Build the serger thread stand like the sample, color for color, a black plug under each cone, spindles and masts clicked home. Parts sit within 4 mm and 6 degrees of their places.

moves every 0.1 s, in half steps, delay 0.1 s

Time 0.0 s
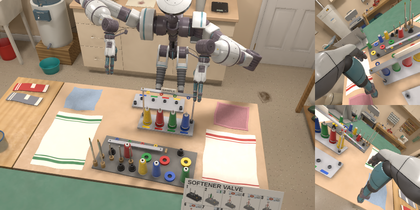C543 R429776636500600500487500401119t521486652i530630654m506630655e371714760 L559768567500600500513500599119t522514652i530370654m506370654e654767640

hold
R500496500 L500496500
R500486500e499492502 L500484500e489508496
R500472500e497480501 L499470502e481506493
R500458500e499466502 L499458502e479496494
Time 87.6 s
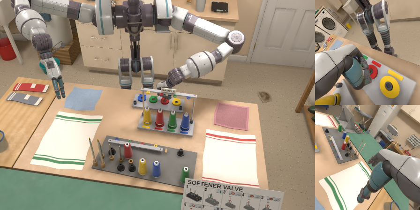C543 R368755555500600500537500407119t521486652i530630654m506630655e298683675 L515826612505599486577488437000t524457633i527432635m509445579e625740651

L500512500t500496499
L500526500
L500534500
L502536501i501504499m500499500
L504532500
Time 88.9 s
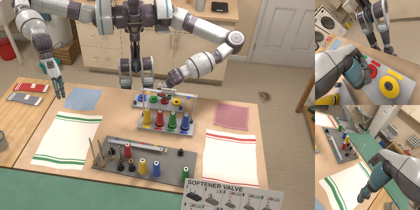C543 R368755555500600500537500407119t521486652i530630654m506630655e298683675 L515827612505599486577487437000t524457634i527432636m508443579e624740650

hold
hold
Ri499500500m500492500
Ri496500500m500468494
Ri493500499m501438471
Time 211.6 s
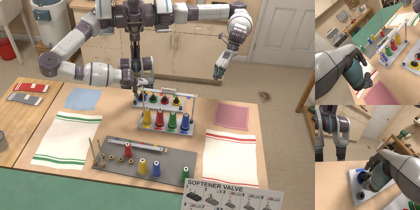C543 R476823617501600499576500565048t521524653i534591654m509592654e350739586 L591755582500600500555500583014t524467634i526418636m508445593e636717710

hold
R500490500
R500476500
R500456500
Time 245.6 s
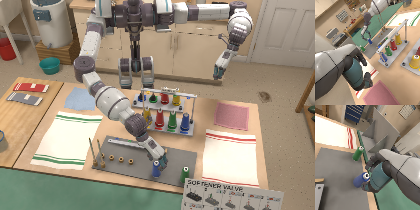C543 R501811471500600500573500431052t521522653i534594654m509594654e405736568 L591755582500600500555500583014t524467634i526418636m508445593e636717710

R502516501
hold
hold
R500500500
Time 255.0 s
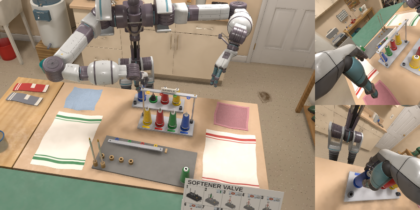C543 R476808617498600501549500587032t522532653i534585655m509585654e357746584 L591755582500600500555500583119t522514652i534371654m509370655e636717710

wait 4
Rt500506499i500497499m500497499 L494506487t500495502i500504501m500503500
Rt499500500i500499500m500499500 L486512469t500491502i500507501m500507500
R501488498t500499500i500501500m500501500 L474524440t500489501i500509500m500510500
R501468496 L464532417t500489500i500506499m500511500
R501438498t501500500i500501500m500501500 L456538403t500490500m500511500
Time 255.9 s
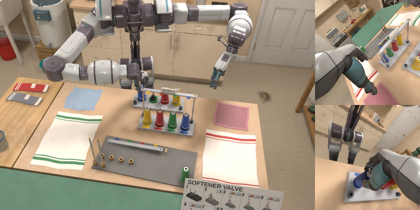C543 R476807617498600501549500587035t521531653i534586655m509586655e357746584 L589757576500600500555500584106t521505654i533380657m509377655e637717703

R494414498500502500500t500499500i500502500m500502500e494452493 L455538401t500490500i500504499m500511500
R479404488500506500500t500495500i500505500m500505500e473442504 L455538401t500489500i500507500m500511500
R459406478500514500500t500494500e446444522 L454538403t500489500i500510500m500511500
R440420468502524501500t500495500e419454543 L453538400t500490500i500510500m500511500
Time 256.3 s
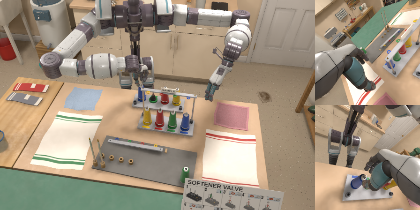C543 R473789615499600500551501586041t522528653i534590655m509589655e351734585 L579766553500600501555500583079t522491653i533389655m509392655e634721676

R425436460502532501500e403460561 L453538400t500491500i500510500m500511500e474512397
R422450457502536501500e401466573 L453538400t500492500i500510500m500505500e469510400
R426458458500538500500e405472579 L454538398t500499500i500504500m500505500e463514402
R430462460500540500500e412474582 L456540399t500498500i500504500e457518401
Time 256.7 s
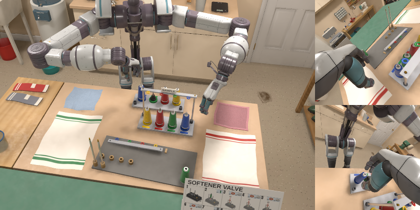C543 R461777609499600501567500574046t522525653i534591655m509591655e336728594 L570773535500600501555499583058t522481653i533400655m509403655e630723659

R430466460500540500500e418476584 L457540401t500501500m500501500e454518404
R428466459500538500500e426478585 L455538401t500496499i500504499m500502499e449518407
R426468458500538500500e432480585 L456538399t500498500m501500500e442518406
R426466458499540502500 L456540399t500498500m500502500e437520409
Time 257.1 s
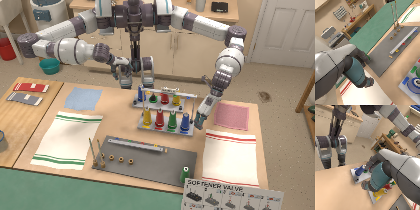C543 R444768599500600501587500550046t522525653i534591655m509591655e315722616 L560782512499600501555500583052t522479653i533405655m509406654e617728634

R426466458499540502500 L456540399m500499500e432520411
R428466459500538500500 L456540399e425520412
R428468459500538500500 L458538400m500499500e418520414
R428466459500538500500 L457538401e411522416
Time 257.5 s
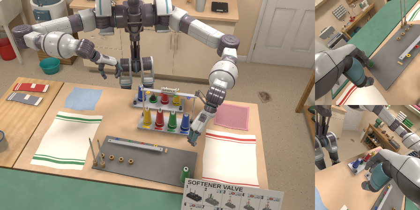C543 R431762592500600501596500527046t522525653i534591655m509591655e307719629 L552789493499600501555500583051t522478653i533406654m509406654e606731620

R426466458500538500500 L455538401e402522416
R425468460499538502500 L456540403e390520418
R426468458497540501500 L461536407e385518425
R428466459497540501500 L469524430e404510443
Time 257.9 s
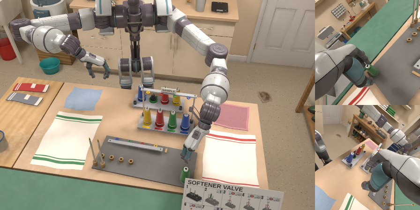C543 R414754582500600501600500495046t522525653i534591655m509591655e298717648 L541798471499600501555500583051t522478653i533406654m509405654e579736598

R427466461500538500500 L481518456e433508463
R429464461500538500500 L494506478e468502483
R429466461499538502500 Le491500494
R430466460499540502500
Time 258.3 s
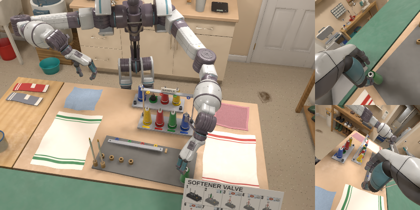C543 R399747573501600501595499468046t522525653i534591655m509591655e295716658 L537800462500600500555500583051t522478653i533406654m509405654e569737593

R428466459497540501500
R425464456497538501500
R421464456499536502500
R419462453499530502500
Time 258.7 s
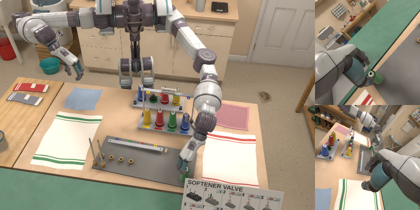C543 R383740565501600500582499443046t522525653i534591655m509591655e294716664 L538801462500600500555500583051t522478653i533406654m509405654e570737593

R421464454499522502500
R438472465499512502500
R461482478499506502500
R483492489 L500500500500502500500
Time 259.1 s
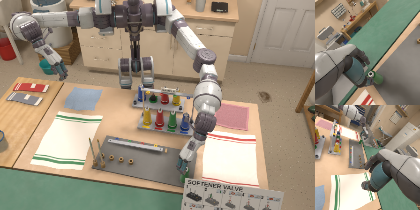C543 R369733557501600500573500432046t522525653i534591655m509591655e294715665 L538801462500600500555500584051t522478653i533406654m509405654e570737593

hold
hold
hold
hold
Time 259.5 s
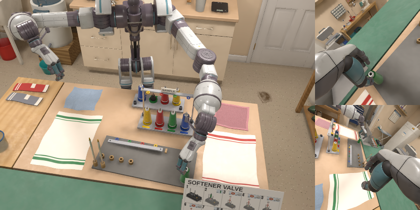C543 R367732556500600500573500431046t522525653i534591655m509591655e294715664 L538801462500600500556500583051t522478653i533406654m509405654e570737593

L502514501
L501528503500498500500
L501550503
L500560500
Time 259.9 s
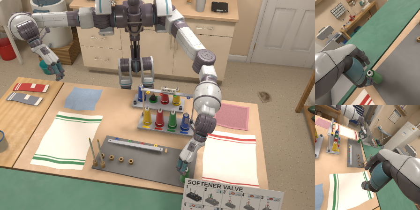C543 R367733556500600500573500431046t522525653i534591655m509591655e294715664 L538804463500600500555500583051t522478653i533406654m509405654e569738594

L500554500
L500534500
L500512500
L499504502
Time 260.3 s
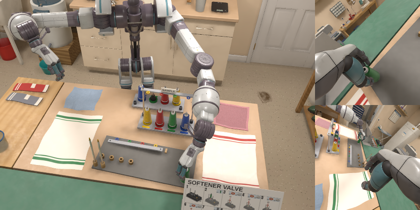C543 R367732556500600500573500431046t522525653i534591655m509591655e294715664 L538814462500600500555500584051t522478653i533406654m509405654e567744593

hold
hold
hold
hold
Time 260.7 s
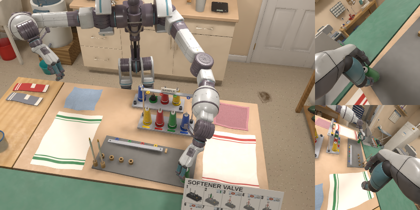C543 R367732556500600500573500431046t522525653i534591655m509591655e294715664 L538814463500600500555500584051t522478653i533406654m509405654e567744594

Lt500496500i501502501m500503500
Lt500495500i501504501m500505500
Lt500495500i500504500m500505500
Lt500496500i500506500m500505500
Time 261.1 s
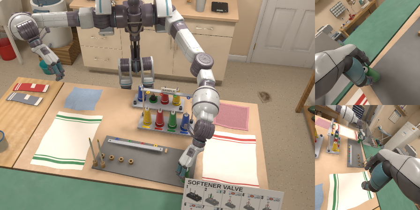C543 R367732556500600500573500431046t522525653i534591655m509591655e294715664 L538814463500600500555500584045t522474653i534409655m509409654e567744594

Lt500496500i500506500m500505500
Lt500496500i500505500m500505500
Lt499496500i500506500m500505500
Lt499499500i500506500m501500500
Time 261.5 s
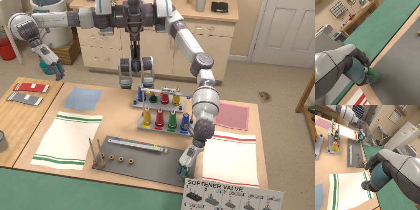C543 R367732556500600500573500431046t522525653i534591655m509591655e294715664 L538814463500600500555500584035t522470653i534415655m509414655e567744594

Lt499501500i500506500m500499500
Li500503500
Lt501493499i499502499m500504499
Lt501488498i499503499m500506499
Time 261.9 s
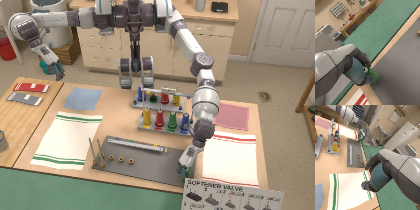C543 R367732556500600500573500431046t522525653i534591655m509591655e294715664 L538814463500600500555500584033t521471654i534420655m509415655e567744594

L500492500t501491498i499502499m500504499
L500476500t501491498i500503499
L500450511500502500500t501491498i500504498m500505498
L501424530500504500500t501490498e562458522
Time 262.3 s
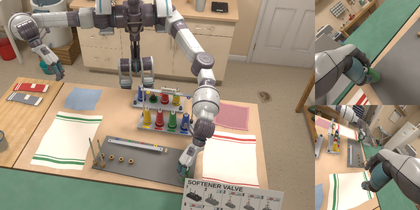C543 R368732556500600500573500431046t522525653i534591655m509591655e294715664 L538811463500600500555500583031t522469653i534419655m509415655e568743594

L503410553500510500500i499505499
L502408572500516500500t501489498i499506499m499506498
L502414582502520501500t501487497
L500418588504526501500m499507498e576468552
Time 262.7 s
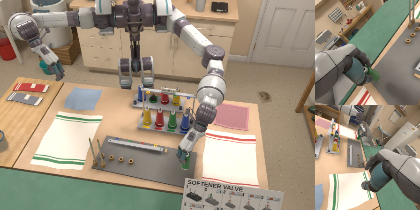C543 R368732556500600500573500431046t522525653i534591655m509591655e294715664 L538791477501600499563500578030t522469653i534420655m509416654e587734604

L499422590503530503500e568470550
L500428592501532503500m500507498e562476550
L499426594502532501500e556478550
L498430598504532501500e548480547
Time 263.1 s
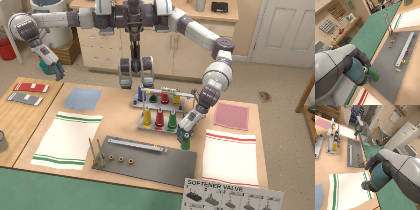C543 R367732556500600500573500431046t522525653i534591655m509591655e294715664 L538778493501600498577501564030t522468653i534420655m509416654e598729612

L495432599504532501500e543480543
L494432598504532501500e541480544
L491434600504532501500e536482540
L488438601504532501500e534484539
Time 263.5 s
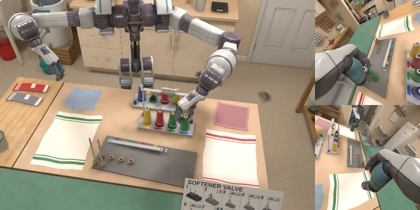C543 R368733556500600500573500431046t522525653i534591655m509591655e294715664 L537762516501600499590500543030t522468653i534420655m509416654e610724624

L487438600504534501500e530482538
L483442603504534501500e527484536
L479444603504532501500e523486535
L476448605504532501500e522488532
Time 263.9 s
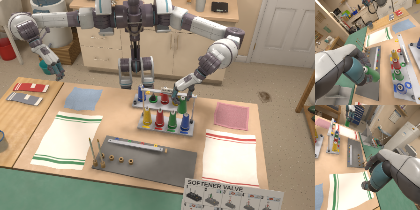C543 R368732556500600500573500431046t522525653i534591655m509591655e294715664 L534750537501600499598500521030t522468653i534420655m509416654e617721633

L472454605504532501500e519488529
L467460605502532501500e518490526
L463460606502532501500e515490523
L458470608504534501500e511494517
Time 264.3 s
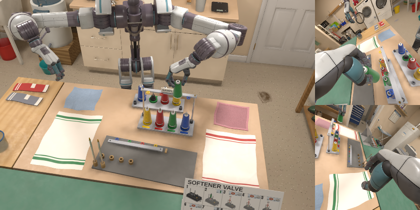C543 R368733556500600500573500431046t522525653i534591655m509591655e294715664 L527742559501600499600499499029t522468653i534421654m509416655e621718639

L451476608504534501500e506496511
L446482605504532501500e502498505
L442492604504532501500e498500499
L438498603502532501500e495500491
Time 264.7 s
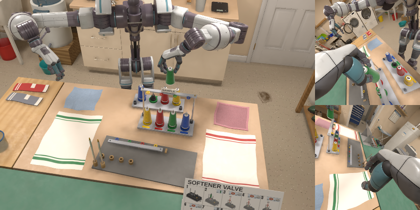C543 R368732556500600500573500431046t522525653i534591655m509591655e294715664 L519738579501600499598499479029t522468653i534421654m509416655e622718641

L437506600502532501500e492502486
L437518600504534501500e487510478
L439532594504532501500e487514478
L444554588504532501500e485524477
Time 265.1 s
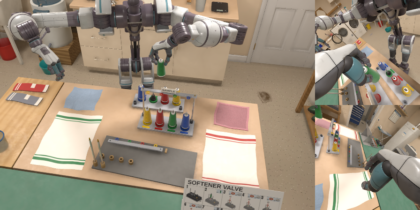C543 R367732556500600500573500431046t522525653i534591655m509591655e294715664 L505742602501600499589499455029t522468653i534421654m509416655e620719638

L454574574502530501500t499488498e487536478
L465592557501526503500e489544485
L476604540501518503500e494552493
L486606525502512501500e496552500
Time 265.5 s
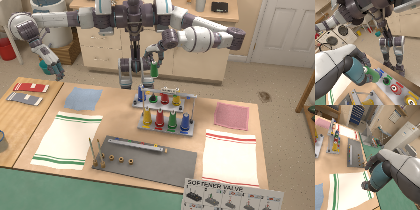C543 R367733556500600500573500431046t522525653i534591655m509591655e294715664 L497760614500600499580499440029t521468653i534421654m509415655e617727634

L492594514502506501500e498546506
L497566507e500530506
L499538502e502518505
Le501508503
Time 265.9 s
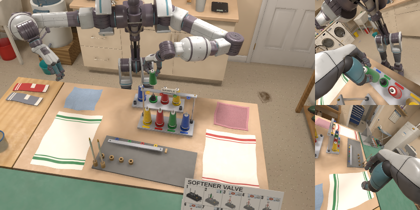C543 R368733556500600500573500431046t522525653i534591655m509591655e294716664 L496775616500600501578500438029t521468653i534421654m509415655e617734635

Lt500489497i499504499
Lt500492498i499503499m500506498
L500500500500502500500
L500500500
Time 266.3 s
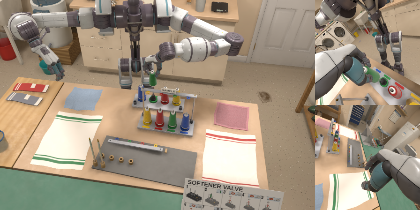C543 R367732556500600500573500431046t522525653i534591655m509591655e294715664 L496775616500600500578500438029t521468653i534421654m509415655e617734636

hold
L503500503499500502500
L508502507499500504500
L508502507499498504500
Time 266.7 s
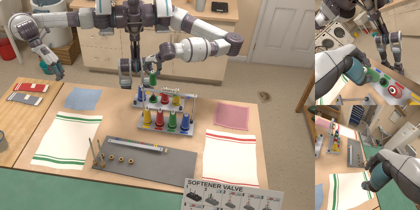C543 R367733556500600500573500431046t522525653i534591655m509591655e294715664 L497775617499600500578501437029t521468653i534421654m509416655e618735637

L505502504
L502510501
L500526500t500490498
L500552500t500489497i499504499m500507497
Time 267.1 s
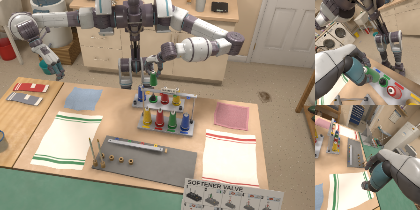C543 R367732556500600500573500431046t522525653i534591655m509591655e294715664 L497778617498600499578501438029t521468653i534421654m509415655e619736639

L500580500t500487497m500508497e500532511
L500594500e499536513
L502594501e497536512
L501578503
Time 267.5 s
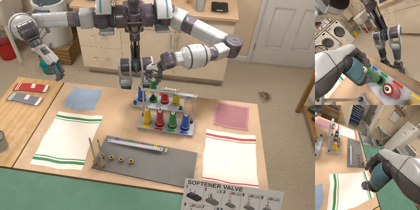C543 R368732556500600500573500431046t522525653i534591655m509591655e294715664 L497796617498600500578502438029t521468653i533421654m509416654e619743641

L499556502
L498534499
L500526500
L500520500
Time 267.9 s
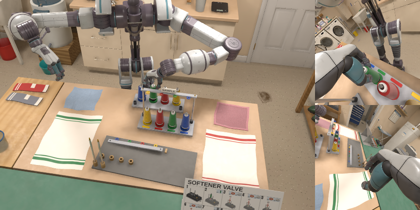C543 R367732556500600500573500431046t522525653i534591655m509591655e294715664 L497804617498600500578502438029t521468653i533421654m509416654e618747642

Lt500489498m500507498
L500502500t500488497
hold
hold
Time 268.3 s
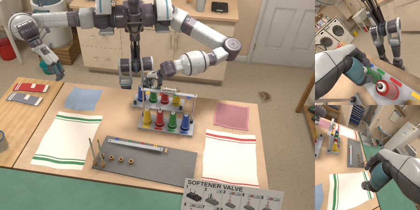C543 R368732556500600500573500431046t522525653i534591655m509591655e294715664 L497807617498600499578502438029t521468653i533421654m509416654e618748642

Rt500499500i500502500m500499500 Lm500508497
Rt500491501i498511502m499488493
Rt499477502i494525502m498473475
Rt500468500i493529500m499466451
Rt500471497i493526496m500477454
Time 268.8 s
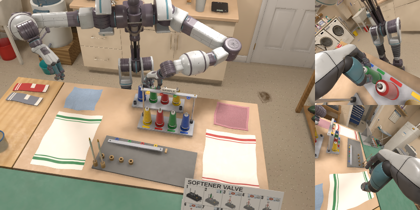C543 R367732556500600500573500431055t521515655i532604657m508577645e294715664 L497807617498600499578502438029t521468653i533421654m509416654e618748642

Ri493514496
Rm501498489
Rm500499493
Rm500500494
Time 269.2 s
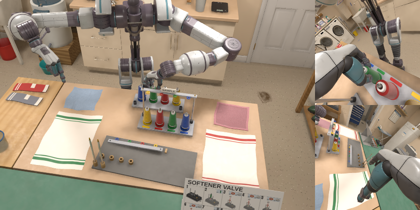C543 R367732556500600500573500431084t521487652i522629653m508554598e294715664 L497807617498600499578502438029t521468653i533421654m509416654e618748642

R505504493t500503501i499497501m500501496 Lt500494499i500502500m500504499
R511510483t500506502i499494502 Lt500499500i500501500m500501500
R525522463500508500500t500509501i500491501 L500492500t500501500i500499500m500499500
R540534443499520502500t500511501i500490501 L500478500
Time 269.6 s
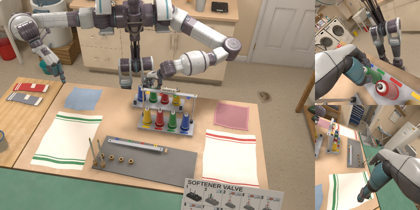C543 R369734554500600500572500431079t521490653i521625654m508554593e295715661 L497806617498600499578501438031t521469653i534421655m509415655e618748642

R549542429501528503500t500511500i500490500 L501452498t500501500i500498500m500499500
R549542429500534504500t500510500i500490500 L501424498i500498500m500499500e504464491
R549540431500538504500t500510500i500489500e523496432 L510404495500498500500t500505500i500492500m500495500e512452498
R546538432500540504500t500509499i500489496 L525398491500492500500t500506500i500490500m500494500e521446517
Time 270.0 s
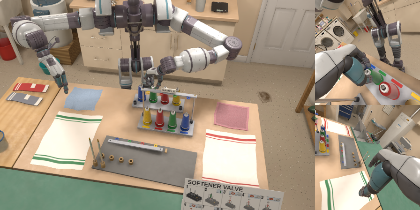C543 R377741541498600501559502419060t521503654i521613655m508554593e298716650 L497797617498600499578501438033t521470653i534419654m509414654e619744641

R545538434500540504500t500509495i501489491 L544406485500482500500t500504500m500496500e531450542
R548540433500540506500t501510489i502490486 L558418478500470500500t500502500e541450565
R550540432500540506500t502510484i503491484 L566430474502464501500
R549540431500540504500i502492489 L569438473502462501500
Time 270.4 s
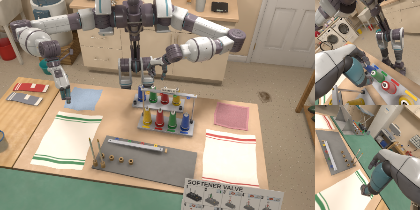C543 R386749528496600504534505406040t522516649i523597646m508554593e304715634 L505778614498600498585501447045t521475653i534409655m509409654e625733649

R547538430502540505500t502506490i502491495 L569442473500462500500
R544542431502540505500t501508495i501497499 L568446475501460498500
R546542432502540505500t500510497i500496500 L568448475501460498500
R546540432503542503500t499499501i500499500e567502417 L568450475501462498500
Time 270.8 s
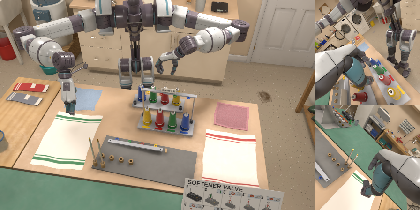C543 R397758512494600508503508400023t524527634i525587635m508554593e318717612 L521764608499600499597501476046t521475653i534409655m509409654e633725669

R547538430503542503500t500498501i500497499m500500497e573502417 L569450473500462500500
R545540430503540503500t500496499i500498500m500500499e578504421 L570450474500462500500
R547542428503538503500t500502499m500500501 L570450474500460500500
R549542425503534503500t500506499m500500502 L569450473500460500500
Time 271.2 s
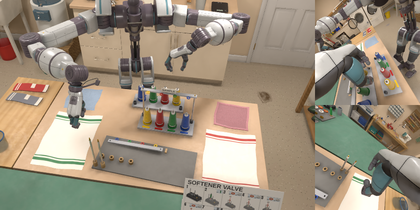C543 R405765500496599512477511403023t524526634i525584634m508554591e330718599 L533755604499600499600501500046t521475653i534409655m509409654e635721680

R543542433501524503500t500505500m500500501 L569452473501462498500
R532530450499514502500t500501499i500499500 L570450474501462498500
R517514472t500502499i500496499m500500498 L568448475500462500500
R506504490t500501500i500500501m501500500 L567448477500462500500
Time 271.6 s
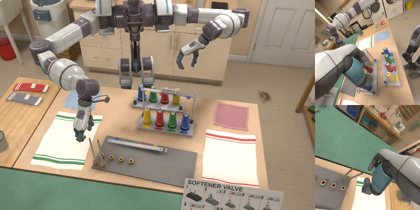C543 R414773486497599515460512409018t524531633i525584635m508554593e346721587 L548745598500600499596500528046t521475653i534409655m509409654e637718691

Rt500501500i500499500m500500499 L567450477501462498500
Rt500501500i500502500m500500501 L568450475501462498500
R500502500i500501500 L569450473500462500500
L569450473500460500500
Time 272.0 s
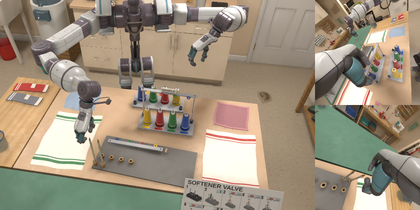C543 R415773485497599514460511409016t524533633i526583635m509554592e347721586 L563732592500600500583500556046t521475653i534409655m509409654e637716698

L570450474501460498500
L571448472499462497500
L573444473499466497500
L576444472501472498500
